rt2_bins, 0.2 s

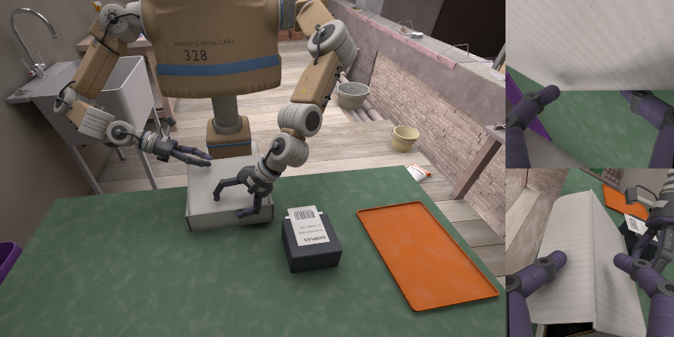R 354 -56 148, 15 91 -38, 91 2 41, 47, tips 0 -32 146, 0 32 147. L 483 2 87, -7 -64 -77, 32 72 -62, 61, tips 0 39 146, 0 -38 146. Base. Camera 940 49 615, -75 3 -66, 9 99 -5

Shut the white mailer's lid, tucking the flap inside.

0 134 128 126 128 132 128 162 128 128 128 128 128 128 126 127 128 128 128 128 131 128 128 128 128 128 128 128 128 128
